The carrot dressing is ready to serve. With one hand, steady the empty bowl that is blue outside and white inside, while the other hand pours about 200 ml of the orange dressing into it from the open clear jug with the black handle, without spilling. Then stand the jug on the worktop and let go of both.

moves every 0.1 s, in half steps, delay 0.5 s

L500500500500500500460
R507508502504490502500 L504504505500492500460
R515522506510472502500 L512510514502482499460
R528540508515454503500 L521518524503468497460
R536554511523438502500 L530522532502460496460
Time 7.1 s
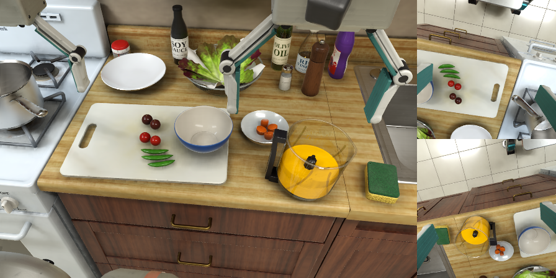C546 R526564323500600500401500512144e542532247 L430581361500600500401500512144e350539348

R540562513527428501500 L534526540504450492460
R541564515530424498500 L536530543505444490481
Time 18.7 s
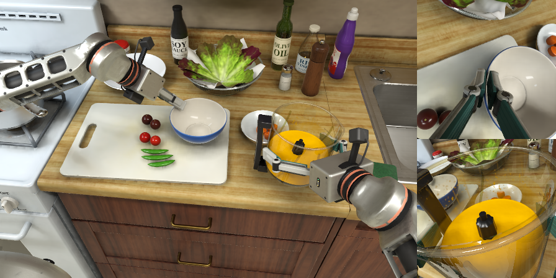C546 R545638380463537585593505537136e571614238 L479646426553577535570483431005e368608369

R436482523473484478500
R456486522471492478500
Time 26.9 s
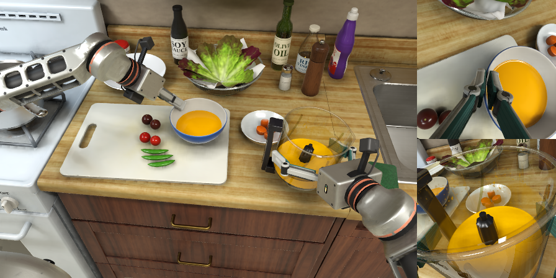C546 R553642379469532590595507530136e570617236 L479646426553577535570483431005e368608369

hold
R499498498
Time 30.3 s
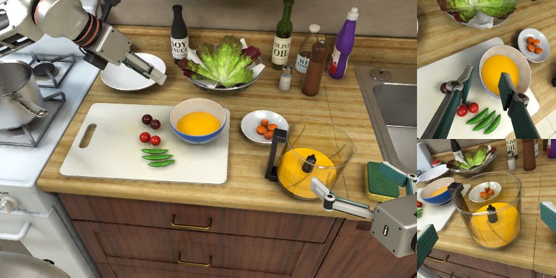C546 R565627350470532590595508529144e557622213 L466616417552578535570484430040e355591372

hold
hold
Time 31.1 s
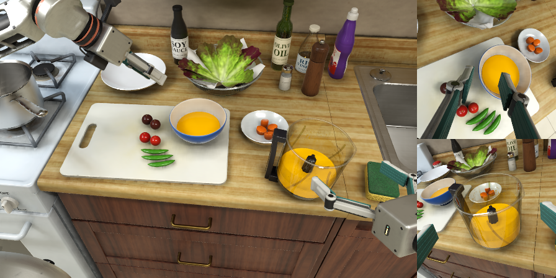C546 R565627350470532590595508529144e557622213 L466616417552578535570484430040e355591372

hold
hold
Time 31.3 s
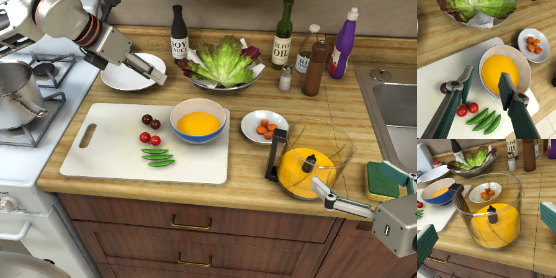C546 R565627350470532590595508529144e557622213 L466616417552578535570484430040e355591372

hold
hold
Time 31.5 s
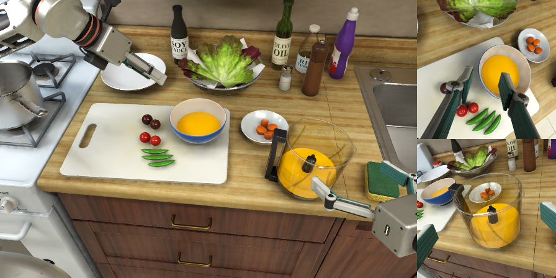C546 R565627350470532590595508529144e557622213 L466616417552578535570484430040e355591372

hold
hold
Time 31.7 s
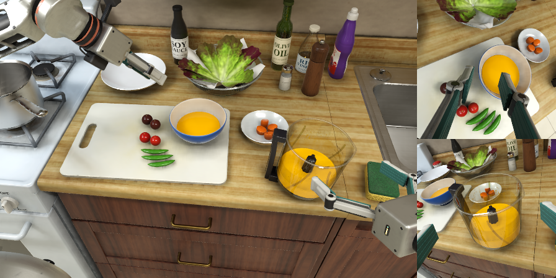C546 R565627350470532590595508529144e557622213 L466616417552578535570484430040e355591372

done
